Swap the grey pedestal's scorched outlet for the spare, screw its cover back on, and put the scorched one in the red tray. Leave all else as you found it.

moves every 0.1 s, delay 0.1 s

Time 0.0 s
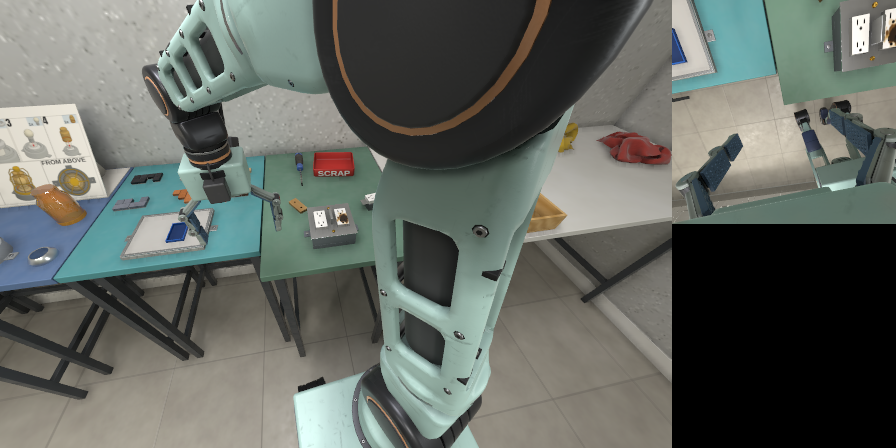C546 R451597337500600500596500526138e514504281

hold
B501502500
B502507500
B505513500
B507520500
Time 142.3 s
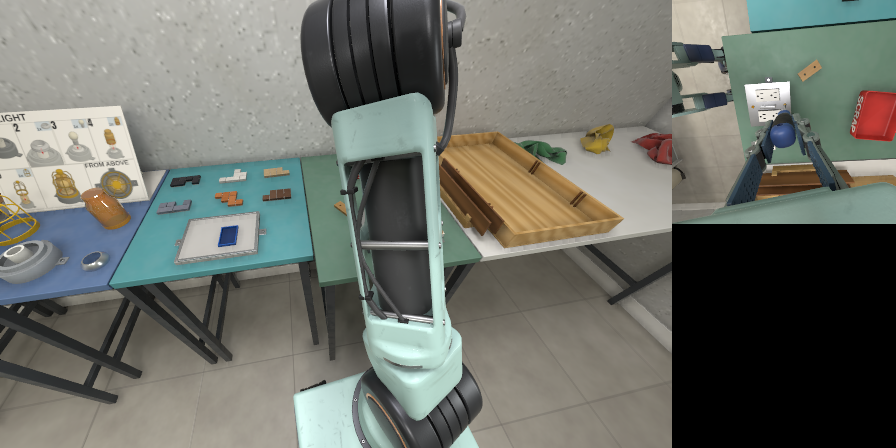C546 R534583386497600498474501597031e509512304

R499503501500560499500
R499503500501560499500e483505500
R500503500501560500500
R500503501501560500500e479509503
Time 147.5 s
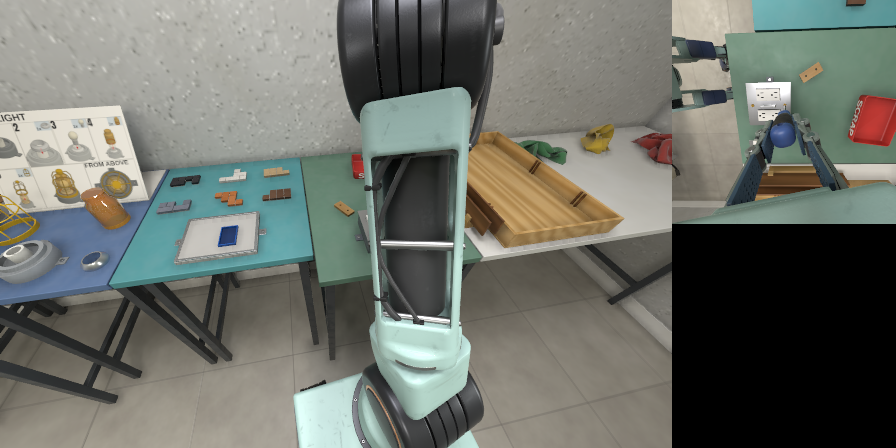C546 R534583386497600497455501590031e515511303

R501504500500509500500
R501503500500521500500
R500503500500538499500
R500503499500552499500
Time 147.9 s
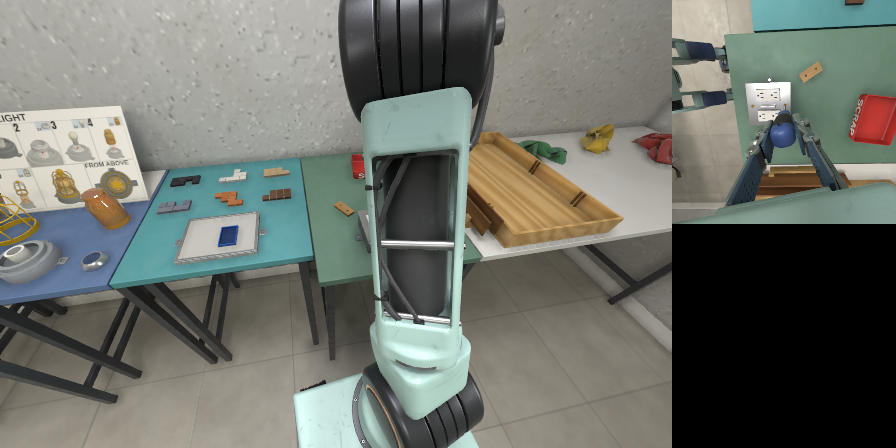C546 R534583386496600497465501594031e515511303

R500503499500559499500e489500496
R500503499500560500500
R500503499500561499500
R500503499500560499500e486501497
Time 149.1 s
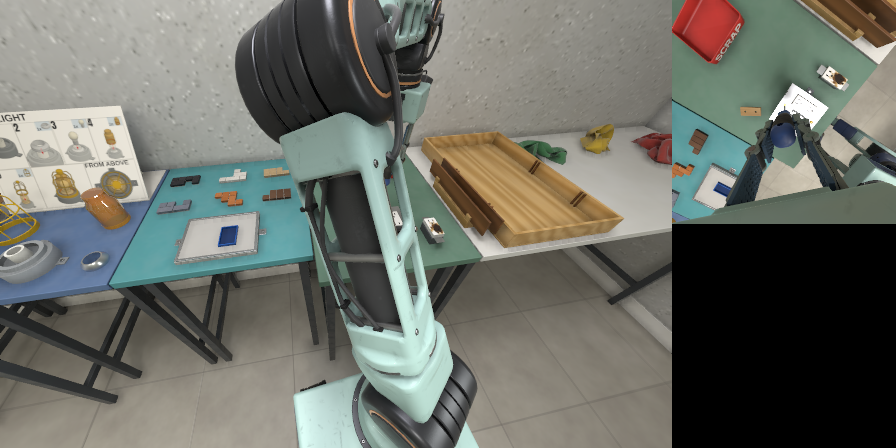C546 R533583385500600505579503439031e497515302

R499502501500561499500e474520516
R499502501500560499500
R499502502500561499500
R499502501500561499500e483525520
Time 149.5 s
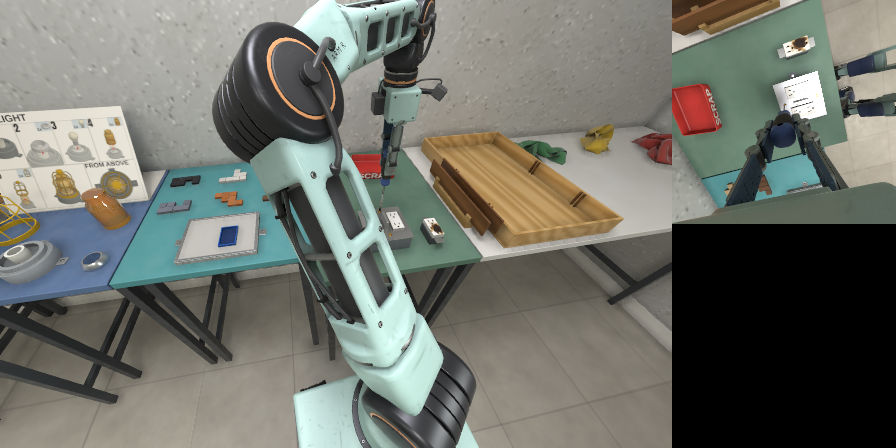C546 R533583386503600502503502400031e487523309

R500502501500561499500
R500502502500558499500
R501502501500545500500e493519516
R500502501500530499500
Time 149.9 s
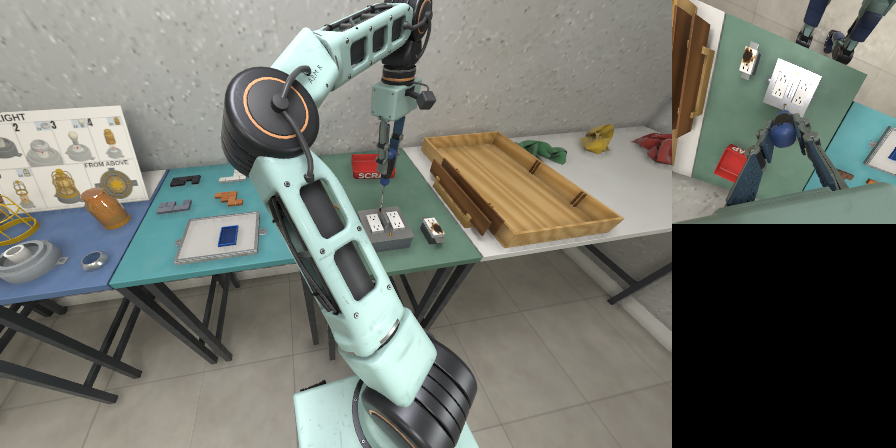C546 R533583386503600498425501434031e482532317

R499502500500516499500
hold
R500502500
hold
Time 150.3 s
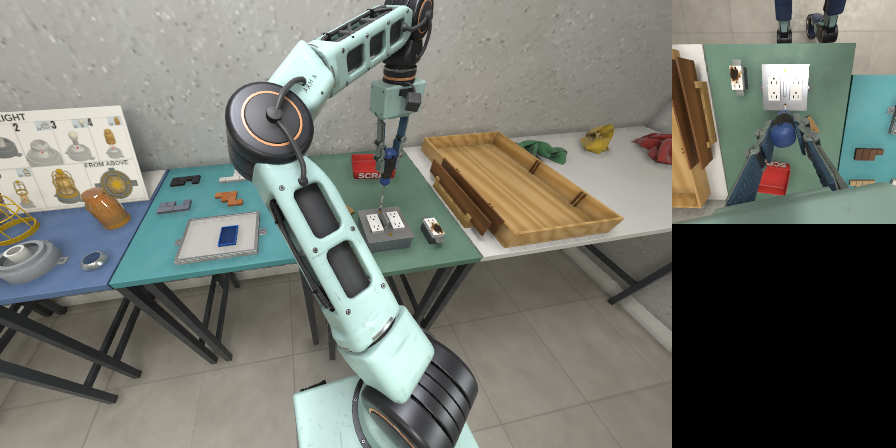C546 R533583386502600498410501457031e481535320

hold
R500500500
R500498500500499499500
R500497500500491499500
R500497500500480499500
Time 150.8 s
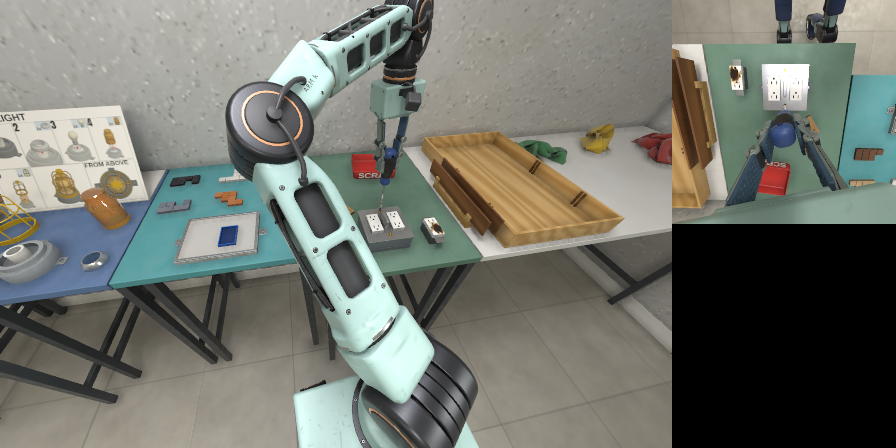C546 R533583386502600497410501456031e481535319

R499499499500463500500
R499500499500449501500e506482484
R499499498500442500500
R499500499499440500500
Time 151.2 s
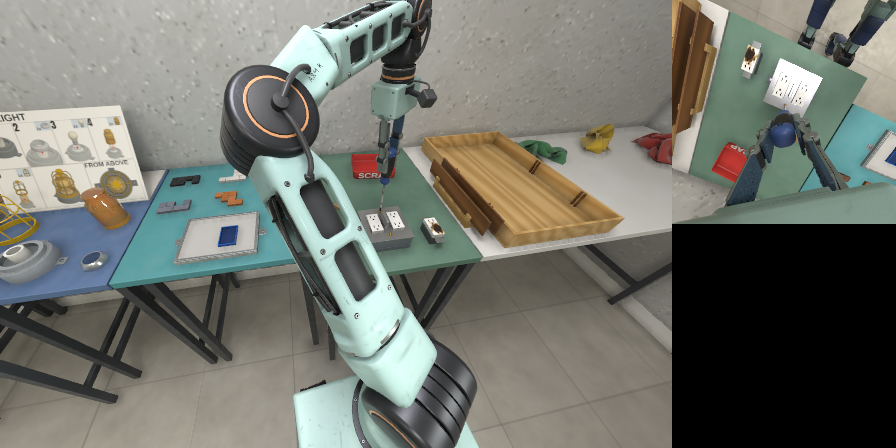C546 R533583386504600499443501418031e483530315

R500500498499441500500
R501500499500441500500e517480483
R501499498500441500500
R501500499500441500500
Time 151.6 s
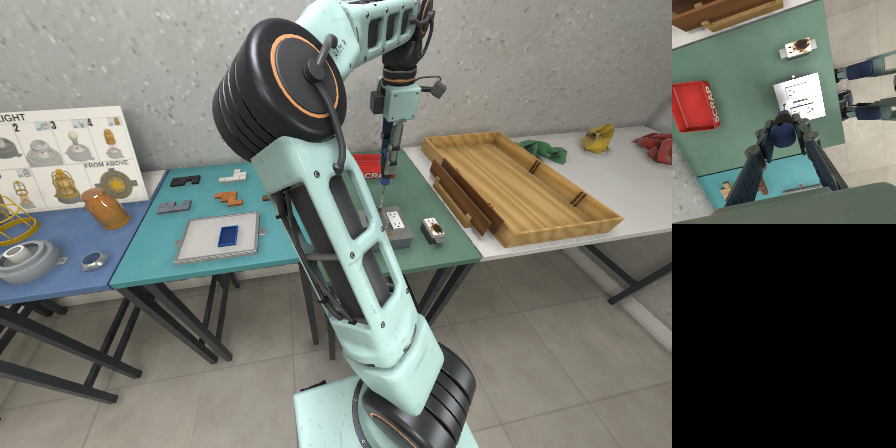C546 R533583385503600502528501404031e489521306

R502500499499441500500e524484489
R502500500500441500500
R502500500500441500500e522490494
R502500500500440500500
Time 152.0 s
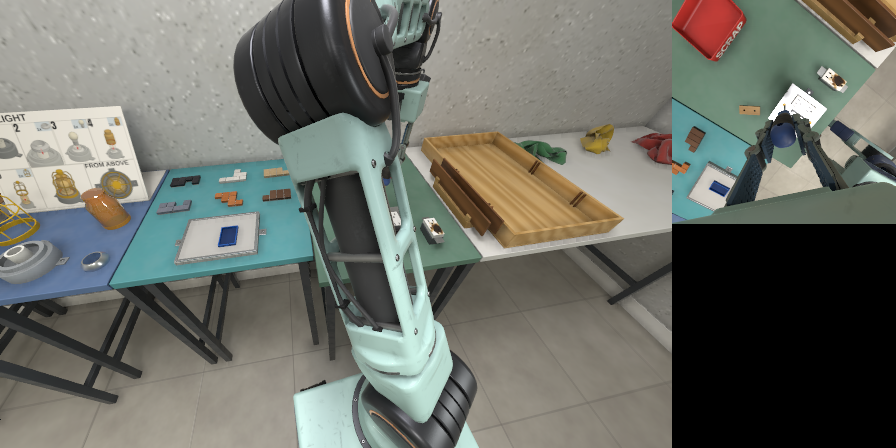C546 R533583385500600504592501461031e500513301

R502500500499441499500
R501500501500441499500
R502500501500442500500e512499503
R501500502500441500500
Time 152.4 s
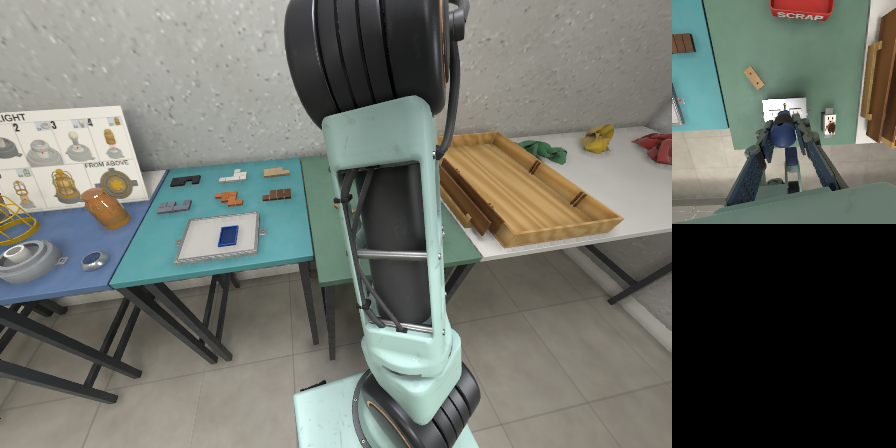C546 R534583385497600503588501547031e508510300

R500500502500441499500
R500500501500441499500
R500500501500441499500
R500500502500444500500e505501505
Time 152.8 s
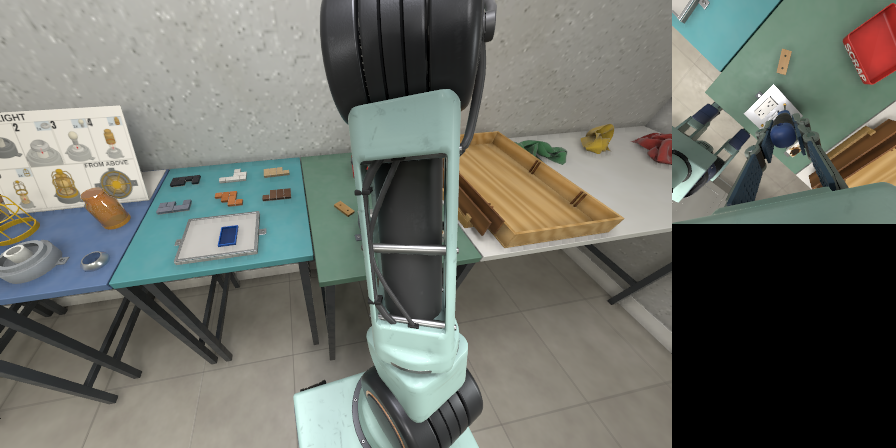C546 R534583386496600500520501598031e513510302

R500500501500456500500
R499501501500470500500
R500502500500485499500
R500504500500497500500
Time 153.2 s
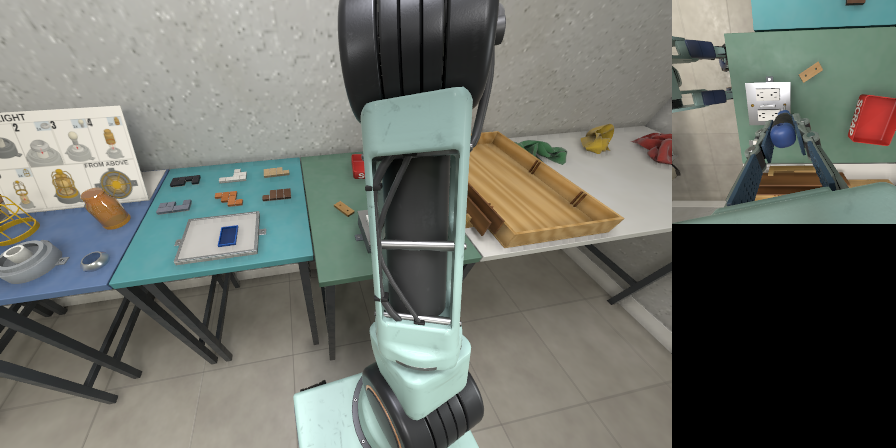C546 R534583386497600497456501590031e515511303

R501504500500509500500
R501503500500521500500
R500503499500538499500
R500503499500552499500e491500497
